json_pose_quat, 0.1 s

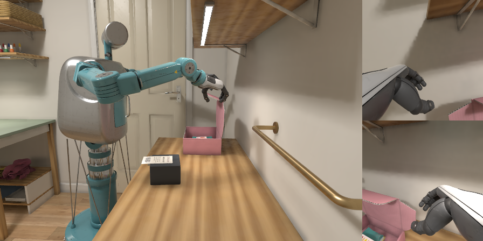R 637 -234 294, 9 64 -76, 99 -2 10, 40, tips 15 19 124, 21 74 125, 4 74 125. L 684 257 327, 42 -49 -76, -91 -22 -36, 40, tips 15 -19 124, 21 -74 126, 4 -74 125. Base. Camera 551 -1184 378, -6 98 -19, 100 6 0
{"right": {"position": [0.637, -0.234, 0.294], "rotation": [0.205, -0.658, -0.669, -0.279], "gripper": 0.040, "thumb": [0.015, 0.019, 0.124], "index": [0.021, 0.074, 0.125], "middle": [0.004, 0.074, 0.125]}, "left": {"position": [0.684, 0.257, 0.327], "rotation": [0.048, 0.703, -0.622, 0.342], "gripper": 0.040, "thumb": [0.015, -0.019, 0.124], "index": [0.021, -0.074, 0.126], "middle": [0.004, -0.074, 0.125]}, "base": [0.000, 0.000, 0.000]}

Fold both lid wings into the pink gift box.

{"right": {"position": [0.637, -0.234, 0.293], "thumb": [0.015, 0.020, 0.124], "middle": [0.004, 0.073, 0.125]}, "left": {"position": [0.673, 0.254, 0.310], "rotation": [0.099, 0.701, -0.637, 0.305], "thumb": [0.015, -0.019, 0.125]}}
